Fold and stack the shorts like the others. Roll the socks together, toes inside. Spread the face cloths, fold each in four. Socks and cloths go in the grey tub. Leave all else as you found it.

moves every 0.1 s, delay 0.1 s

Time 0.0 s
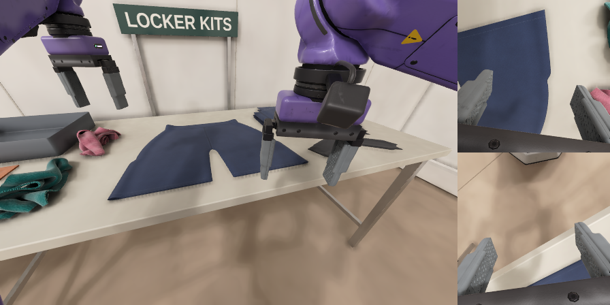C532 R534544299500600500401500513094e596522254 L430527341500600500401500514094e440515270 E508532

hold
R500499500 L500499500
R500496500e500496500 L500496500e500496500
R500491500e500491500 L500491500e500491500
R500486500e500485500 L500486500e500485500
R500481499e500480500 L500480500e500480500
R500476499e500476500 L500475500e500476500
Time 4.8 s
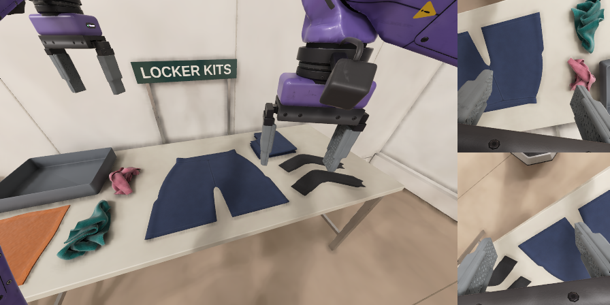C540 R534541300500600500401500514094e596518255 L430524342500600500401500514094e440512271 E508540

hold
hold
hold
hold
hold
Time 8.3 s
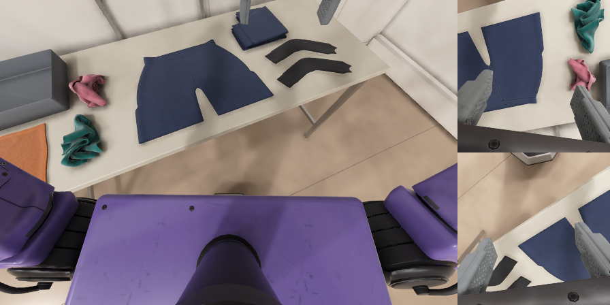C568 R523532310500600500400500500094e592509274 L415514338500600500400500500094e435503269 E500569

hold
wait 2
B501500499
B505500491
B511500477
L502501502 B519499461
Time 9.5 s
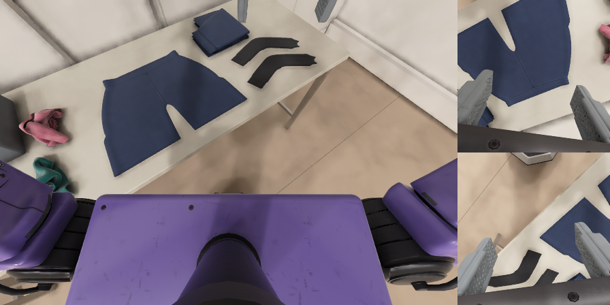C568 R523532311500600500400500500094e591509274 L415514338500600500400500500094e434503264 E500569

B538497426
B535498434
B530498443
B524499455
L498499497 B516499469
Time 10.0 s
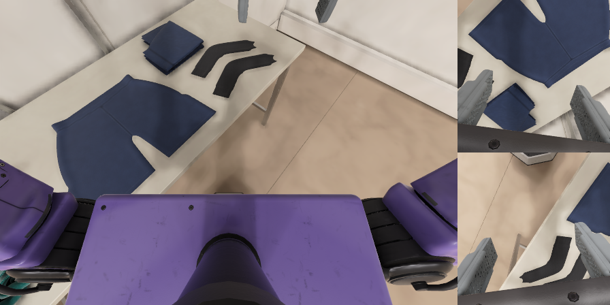C568 R523532310500600500400500500094e592509273 L415514338500600500400500500094e434503268 E500569

L498499496 B508500485
R498499497 L497499495 B504500501
B506500515
B511500529
R498500502 L498501502 B516500542
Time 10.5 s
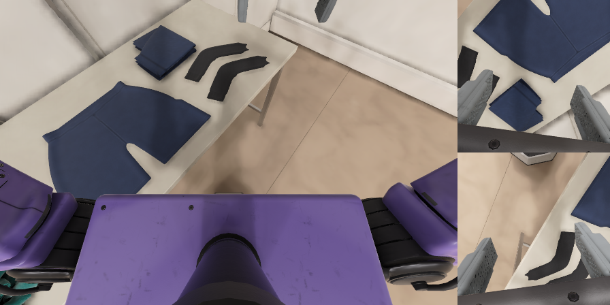C568 R523532311500600500400500500094e592509273 L415514338500600500400500500094e435503270 E500569

R498501504 B520501554
L498501502 B524501565
B527502572
L497500498 B530502578
B531502582
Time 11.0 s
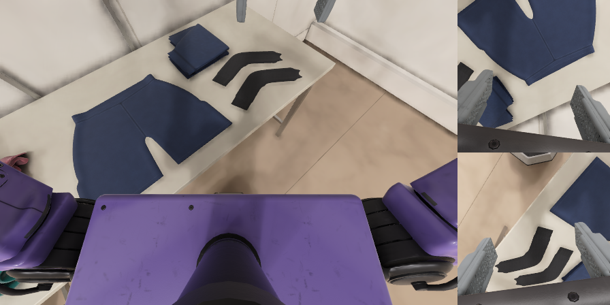C568 R523532311500600500400500500094e591509274 L415514337500600500400500500094e434502268 E500569

B531502582
R500500501 B531502582
B530502579
B528502573
B525502565
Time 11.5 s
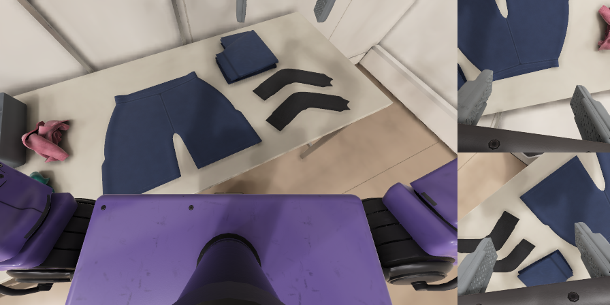C568 R523532311500600500400500500094e591509274 L414514337500600500400500500094e434502268 E500569

B521501555
L502499499 B516501543
B512501530
B507501516
R502500498 L502499500
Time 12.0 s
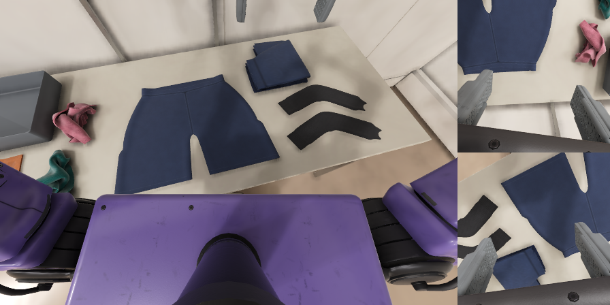C568 R523532311500600500400500500094e591509274 L415514337500600500400500500094e435502268 E500569

hold
L502499499
hold
hold
hold
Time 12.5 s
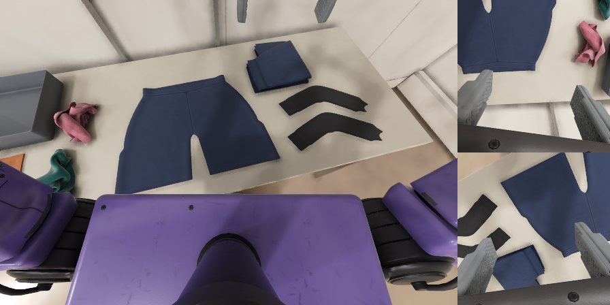C568 R523532310500600500400500500094e591509274 L415514338500600500400500500094e434503268 E500569

B500500500 E504493
E513475
E522456
E524451
hold
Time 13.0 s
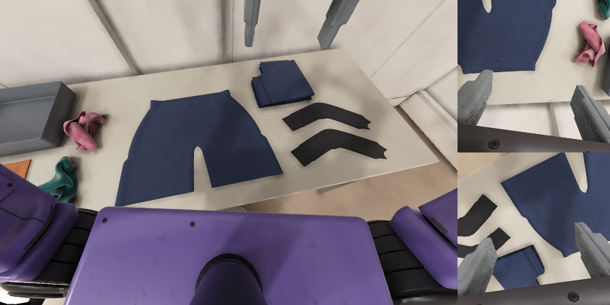C561 R528534307500600500400500506094e594511266 L422516341500600500400500506094e437505271 E504561

hold
hold
hold
hold
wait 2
R501502500500495500500 L503503501500505500500
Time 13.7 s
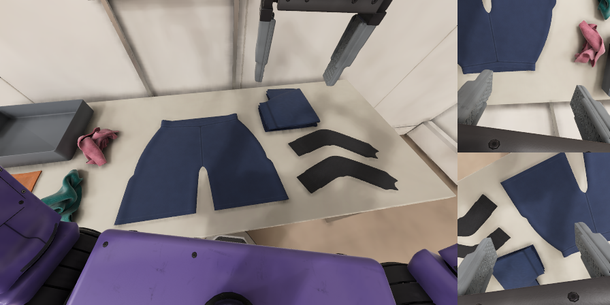C557 R530535305500600500400500509094e595512262 L425517343500600500400500509094e438506272 E506557

R502504500500489500500 L506506503499509501500
R504507500500484500500 L509509504499513501500
R505509501500483500497 L511511505499514502497
R506511501500483500500 L512513506499515502500
R506512500500483500495e511513511 L513514506499515502500
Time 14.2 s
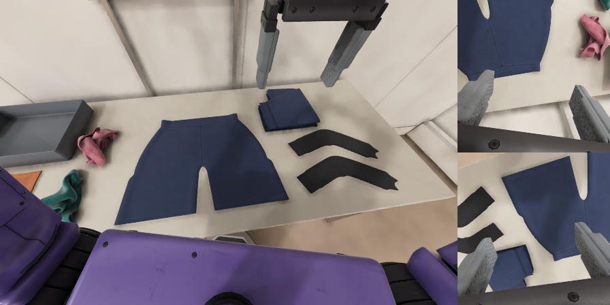C557 R532538305500600500401500490091e598515265 L428521344498600499403499525091e439505271 E506557

R506512500500483500500e512514512 L514516506498515502500
R506513501500483500500 L516517507498514501500
R507515501500483500500 L517519508499514501500
R508516501500483500500 L518519509499514501496
R508516500500483500500 L519520509499515501500
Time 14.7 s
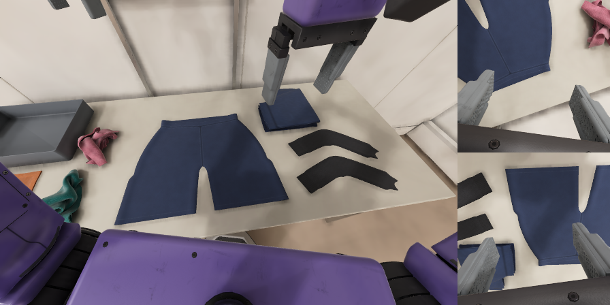C557 R534544306500600500406500466089e603521269 L435529347496600497411498545087e442505271 E506557

R508516500500483500497 L520520509499515502500
R508517500500483500500 L520522509499515502500
R508518501500483500500e512519510 L520523510499514501500
R508518501500483500500e511520510 L521523510499514501500
R508519501500483500500e511521510 L522523510499514501497
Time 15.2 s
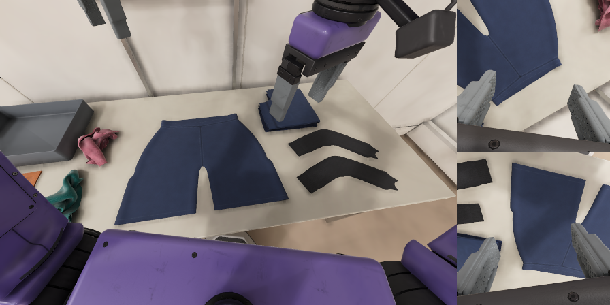C557 R537551306500600500417500444086e608528273 L443537351493600496422497563087e445506272 E506557

R509519501500483500500e511520508 L522523510499515501500
R509519500500483500497e511519507 L521523510499515501500
R509518500500483500500e510519507 L521523510499515501500
R508518500500483499500 L521523510499514502500
R508518501500483500500 L521523509499514502500
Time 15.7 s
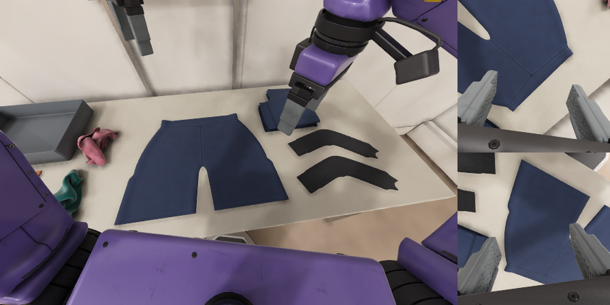C557 R541559306500600500435500424083e612536276 L453548356490599496439497579084e448507275 E506557

R508518501500483500500 L521523509498514501497
R509517501500483500500 L520522509499515501500
R508516501500483500496 L519521509499515501500
R507516500500483499500 L518520509499515501500
R507515500500483500500 L517519508499514501497
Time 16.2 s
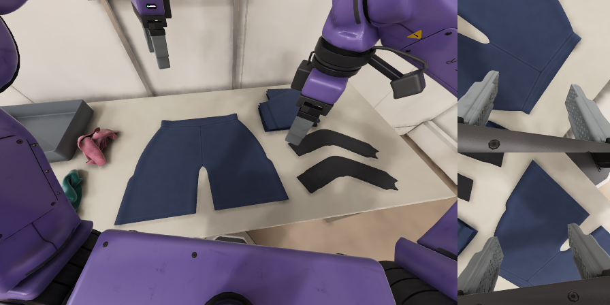C557 R545566307500600501456500410079e616544277 L461557360487599497457497590078e451509279 E506557

R506514500500483500500e507513500 L516518508499514501500
R506513501500483500500 L515517507499514502500
R506512501500483500500 L515515506499515502500
R505511500500483500497 L513514506499515502500
R505510500500483500500 L512512505499515501500
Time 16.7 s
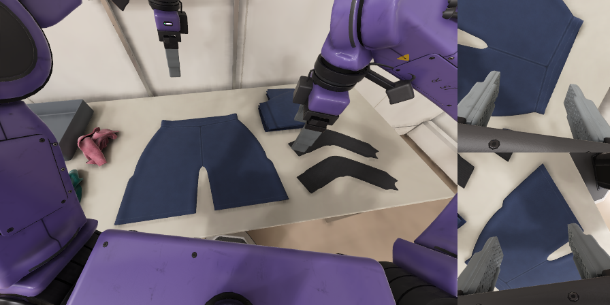C557 R547571307499600500476500403078e619549278 L466563362485599498474498597078e454512282 E506557

R504509500500483499500 L509510505499514501497
R503507500500483499500e503504499 L508508504499514501500
R502505500500484499500e503500497 L506506503499514501500
R501503500500488500500e502498497 L504504502499510501500
hold
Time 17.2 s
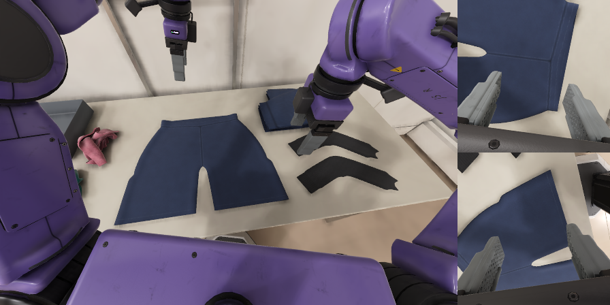C557 R548574307500600500500500400076e620551277 L469567364483598499494500600075e454513284 E506557

hold
hold
hold
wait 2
R501502499500495500497 L503503501501505501500
R501505499499489500500 L505506504502509502500
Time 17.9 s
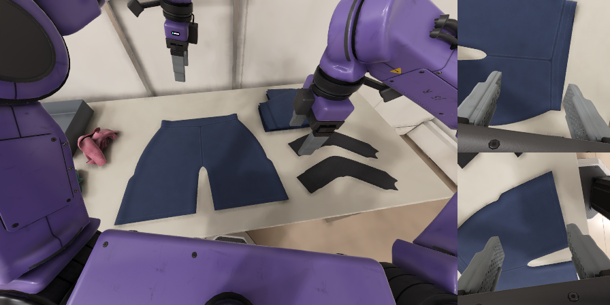C557 R548574307500600500503500400073e620551277 L470567364482598500496500600075e455513284 E506557

R502508499499484500500 L509509506503513504500
R502509499499483501500 L511511508504514504497
R503510499500483501500 L512513509504515505500
R503511498500483501500 L513514510504515504500
R503513498500483500500e505510498 L515515511503515504500
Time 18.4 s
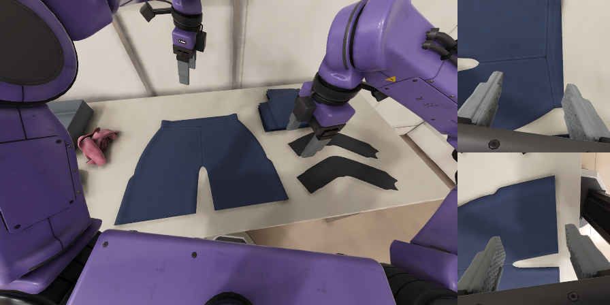C557 R549578306499600499526500403073e621556278 L474572367477597508516495599072e457514284 E506557

R503514498499482500497e505508497 L516516513504515504500
R504515498499483500500 L518517514504515504500
R504516498499483500500 L518519514504515504497
R504517497500483500500 L519520514504515504500
R504517498500483501500 L520520515504515504500
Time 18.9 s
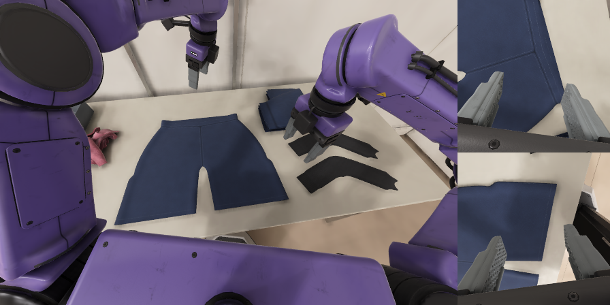C557 R551584306499600498549499413070e623561277 L481579373474595518537492593069e461517287 E506557

R504518497500483501500 L521521516504515504500
R504518498500483501500 L521521516504515504500
R505519497499483500497e505512495 L522522516504515504500
R505519497499483500500e505509494 L522522517504515504500
R505519497499483500500 L522523517504515504497
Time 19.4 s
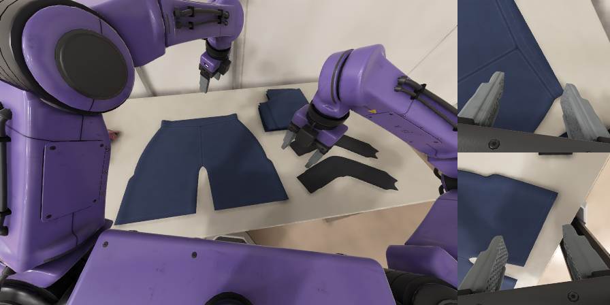C557 R553592304499600497568499427067e625567275 L490588379474592528556491582069e466522291 E506557

R504518497500482500500 L522523517504515504500
R504519498500482501500 L522522517504515504500
R504519498500483501500 L522522516504515504500e506517512
R504519497499483500500 L521521516504515504500e504518512
R504518497500483500497e504510494 L521522516504515504500e503518513
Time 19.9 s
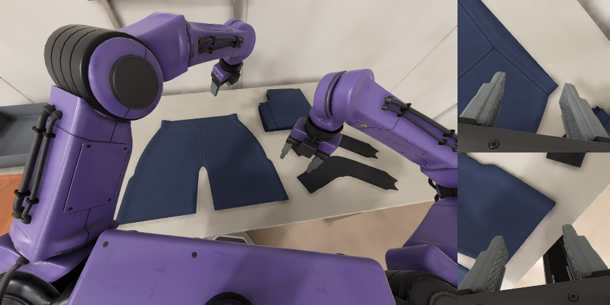C557 R554600304499600497584499446067e627574273 L499597386475589538573491568066e470529295 E506557

R504517497499483500500 L520521516504515503500e504518511
R504517498500483501500 L519520515504515504497e504518511
R504516498499483501500 L519519514504515504500e504517509
R504515498500483500500e502510495 L518518514504515504500
R504514498500483500500e503509494 L517517513504515504500
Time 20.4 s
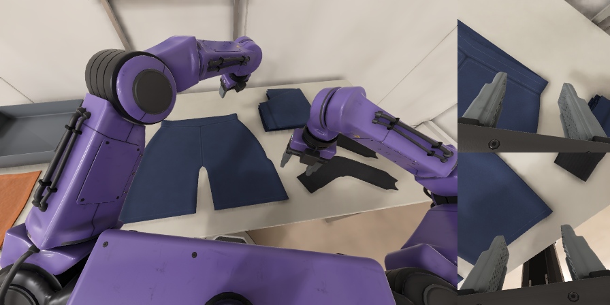C557 R556607303499600496595499469064e628578271 L507605393479586547586493551063e472537300 E506557

R503514498500483500497e502508495 L515516512504515504500e500514508
R503513498499483500500e502507495 L514514511504515504500e499513508
R502512498499483500500e502504496 L513514510504514503500
R502510499499482500500e503503496 L511512509504515504497
R502508498500482501500e501505496 L510510507504515504500
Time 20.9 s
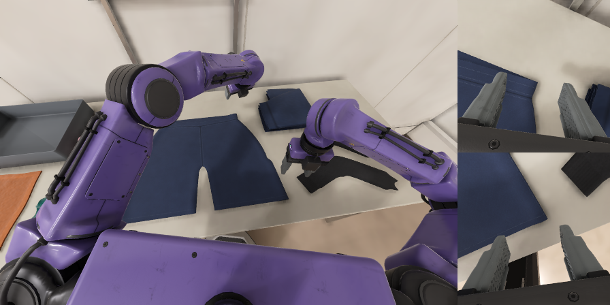C557 R557612302501600495600499493061e629581269 L513612397485582555595496531063e472542303 E506557

R502507498500483501500 L508508505504515504500
R501505499500484501500 L507507504503514504500
R501503499500489500500 L504504503502510502500
R500501500500493500500
L500501501501502500500
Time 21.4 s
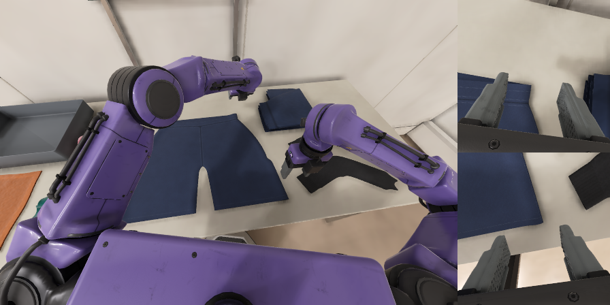C557 R558614301501600495599500513061e629583268 L515614399491579560599500514060e472542303 E506557

L500499500
R500500500
hold
R500503500 L500503500
R499509500 L499509500
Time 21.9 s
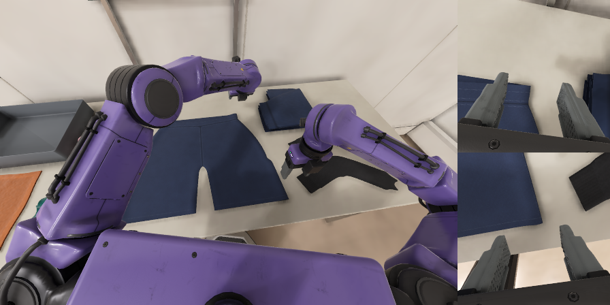C557 R558615302501600495599500514061e629583268 L515615399492579561599500514060e472542303 E506557

R499516499500501500497 L498516500
R499523498 L498521500
R499528498 L498526500
R498532498 L498530499e498515507
R498535498 L497533499e497518509
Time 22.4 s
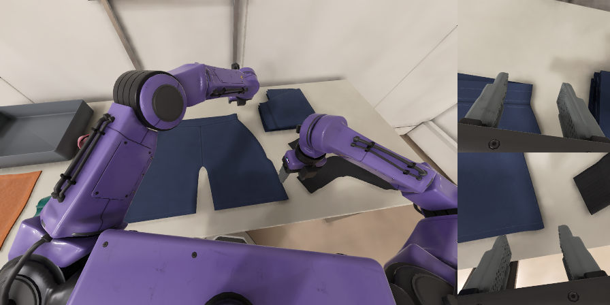C557 R557624301501600494599500513058e629588266 L515623399492579561599500514060e473546304 E506557

R498536498 L496534499
R498536498 L496534500
R498535498 L497533499
R499534498 L498531499e503519505
R498531498 L498528499e501518505
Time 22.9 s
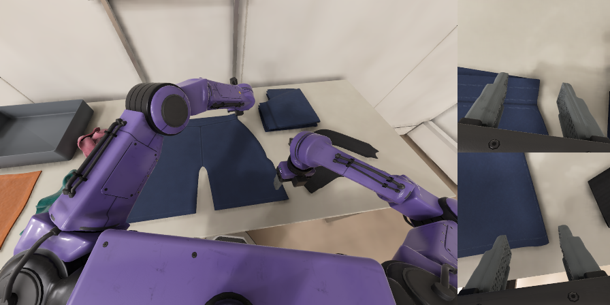C557 R557640300501600494599500513058e628596263 L513638399492579561599500514060e473553307 E506557

R498526498500500500497 L497525500
R499520499500500500497 L497520500
R499514499 L498513500
hold
R500503499 L500502500
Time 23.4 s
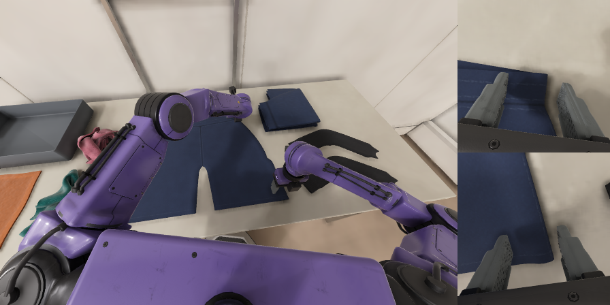C557 R556647300501600494599500513055e628600261 L513644399492579561599500514060e473558308 E506557

hold
hold
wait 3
R500502500 L500502500
R500504500 L500504500
R500505500 L500506500
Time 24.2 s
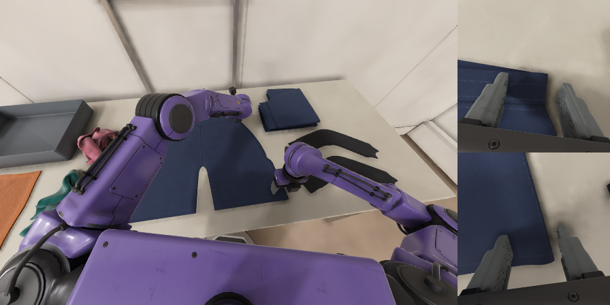C557 R556647300501600494599500513055e628601260 L513645399492579561599500514060e473559308 E506557

R500505500501499500500 L500506500
hold
R499502500
L500501499499500500500
hold
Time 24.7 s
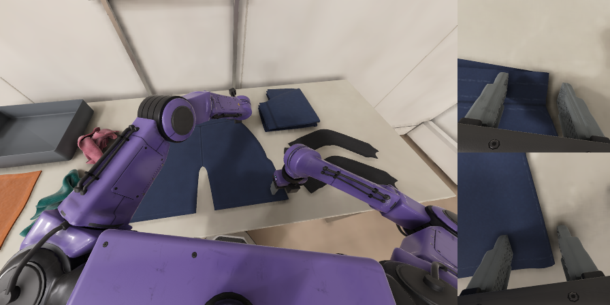C557 R556648300501600495599500514055e628601260 L513646399492579561599500514060e474560308 E506557

L500501500
hold
L500501500500500500500
R500501500
R500502500 L500502500
L500503500e496503502
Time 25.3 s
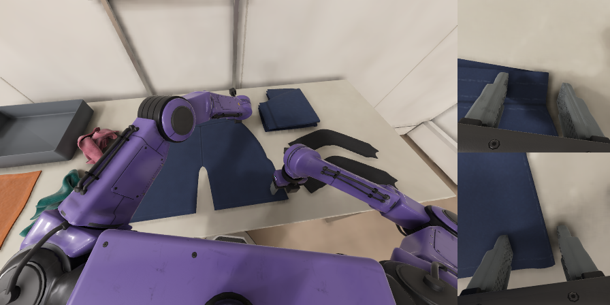C557 R556648300500600495599500514055e628601260 L513646399491579561599500514060e473560308 E506557

R500503500 L500504500e494504503
Re498504499
hold
hold
hold
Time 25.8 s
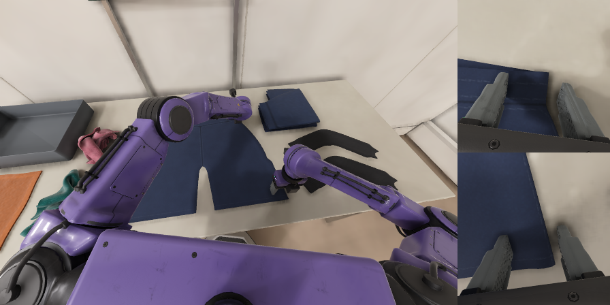C557 R556649300500600496599500514055e628602260 L513646399491579561599501514060e472561309 E506557

hold
R498503500499500499496 L497504500499500499492
R496503500499500499490 L495504500499500499487
R495503500 L493504499
R495503500500500499493 L493504500500500500481
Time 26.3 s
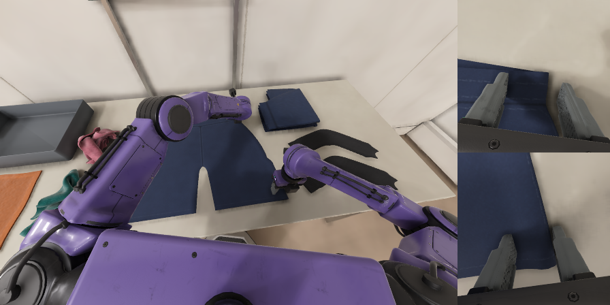C557 R555649300500600495599500514045e627602261 L512646399491579561599500514060e471560310 E506557

R494503500 L493504500
R495503500500500499495 L494504500500500500493
R495503499 L494504500
R496503499499500500495 L494504500499499499494
R495503499 L494504500
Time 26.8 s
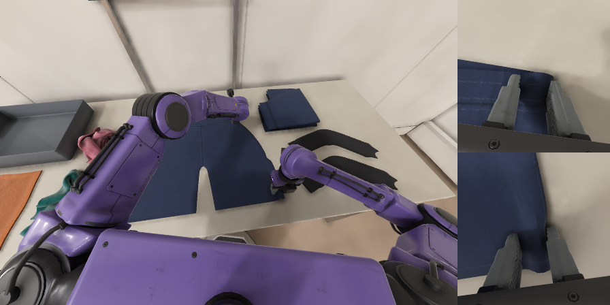C557 R553649300501600496599500514027e626603262 L509646399491578561599501513028e471558310 E506557

R495503500499500500494 L494504500499500499495
R496503500 L495504500
R496503500499500499495 L495504500499500500494
L496504500
R497503500499500499494 L496504500499500500494
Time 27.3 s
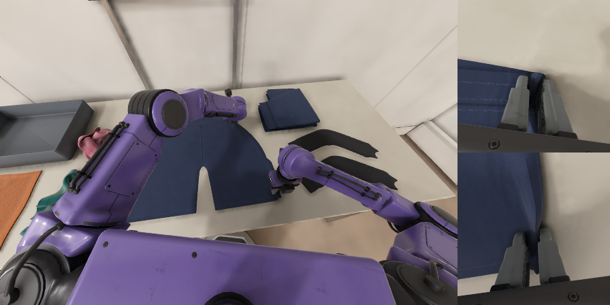C557 R552648300501600495599500513016e625603264 L508646398491579561599500514017e470557310 E506557

hold
R498504500 L497504501500500500500
hold
hold
hold
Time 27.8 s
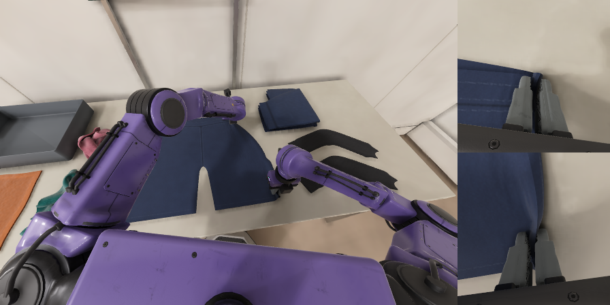C557 R551648300501600496599500513011e624604264 L507646398492579561599500514011e469556310 E506557

R499504500499500500497 L499504501499500500497
R499504500499500500497 L499504501499500500497
L498504501
hold
hold
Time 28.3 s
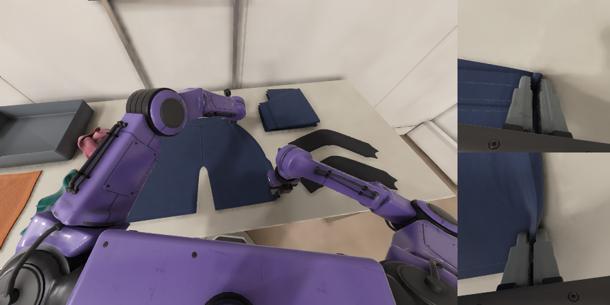C557 R551648300501600495599500513008e624604264 L507646398492579561599500514007e469556310 E506557

hold
R500504500500500500497 L499504501500500500497
hold
hold
hold
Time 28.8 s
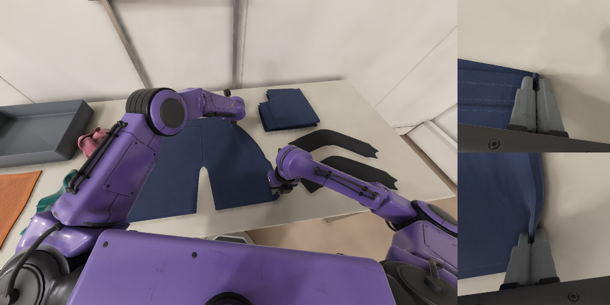C557 R551648300501600496599500513005e625604264 L507646398492579561599500514006e469556310 E506557

hold
L499504501499500500505
hold
R500504500499499500490 L499504501499500500490
hold
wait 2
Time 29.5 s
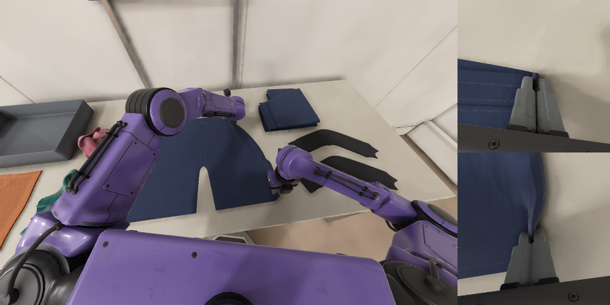C557 R551648300500600496599500514004e625604264 L507646398492579561599500514006e469556310 E506557

hold
hold
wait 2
R500497500 L498501501
R498490500 L497497500500500501500
R496481500499500499500e498493510 L496492500
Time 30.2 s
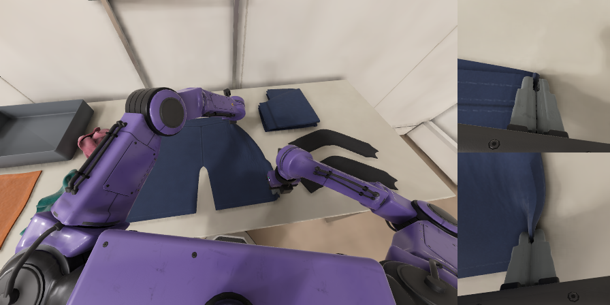C557 R551647299500600496599500514004e625603264 L507646398492579561599500513005e469556309 E506557

R493473499 L495488500
R491468499 L494483500
R490465498 L494482499
R489463499499500500500 L493481500
R488462498e493478522 L493481499500499500500
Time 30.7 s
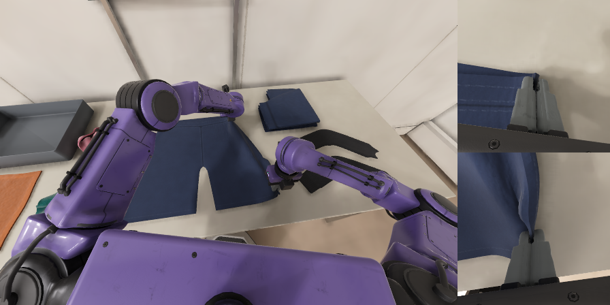C557 R547635299501600495599500514004e623596271 L504640398491579561599500514005e467550308 E506557

R486462498 L492481500
R485464498 L491481499
R484465498 L491482499
R484467498 L490482499500500499500
R481467498 L489482499500500498500
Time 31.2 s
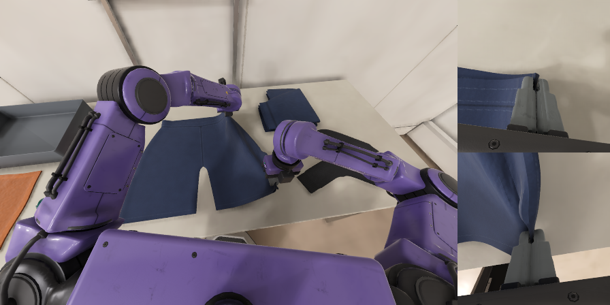C557 R541620298501600495599500514004e619586280 L501632397491579561599500514005e464544307 E506557

R479466497e482474522 L488481499501500497500e484484497
R475466497 L487482498
R473465497 L485481498501500498500
R471466496 L485482498500500498500
R470467496 L484482497500500497500
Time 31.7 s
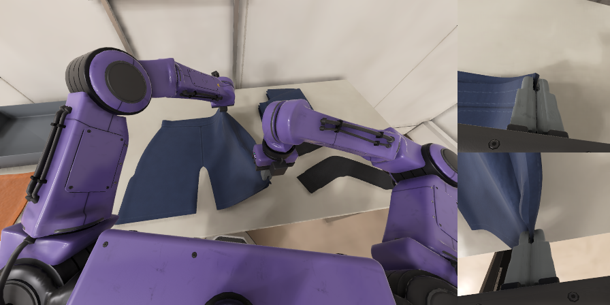C557 R531606297501600495599500514004e611574290 L496625397494578562599497514005e457537305 E506557

R469470496 L483483497500500497500
R469472496e470475516 L482484497500500497500
R468476496e469480515 L481486498500500497500
R468479496e469481513 L481488498500500497500
R467482497e468483512 L480490497501500496500
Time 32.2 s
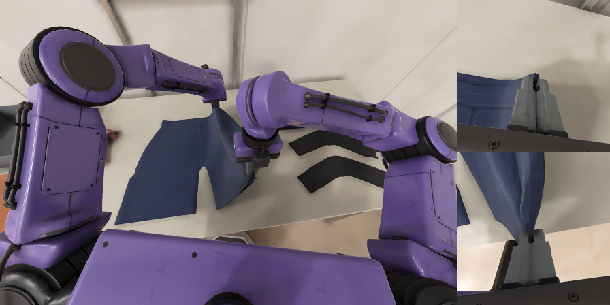C557 R517594295501600494599499514004e598563296 L487618395498579562599492514005e450531302 E506557

R466485497e467485511 L477491497501500496500
R463487496e465486510 L475492496501500495500
R461488496e462487509 L472492496501500494500
R460489496e461487507 L471493496501500494500
R461490497e460491506 L471493496501500494500
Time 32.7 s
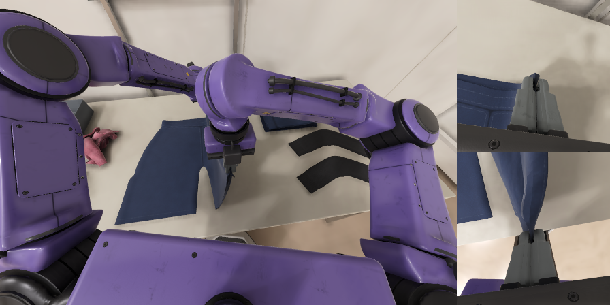C557 R503589294502600494599499514004e583557300 L478615394503578563598485514005e440527299 E506557

R463491497 L473494496501500494500
R466492497 L475495496500500494500
R472494498 L479497497500500494500
R479496498 L484498498501500494500
R487498499 L491499498
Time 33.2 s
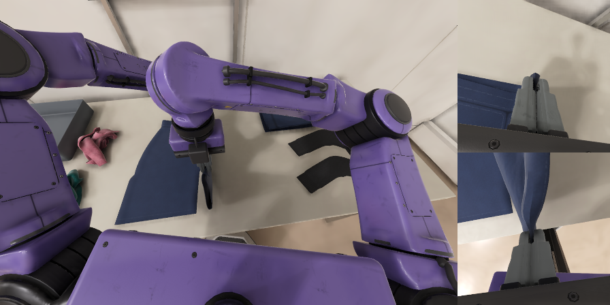C557 R490586293502600494599499514004e570553301 L468613393509577563596477514005e430525296 E506557

hold
L499499500500500499500
hold
L500500500
hold
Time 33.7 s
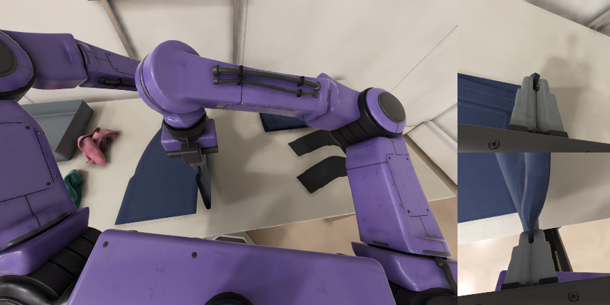C557 R488586293501600494599500514004e569553301 L467613392511576564596475514005e428525295 E506557

hold
hold
hold
hold
hold
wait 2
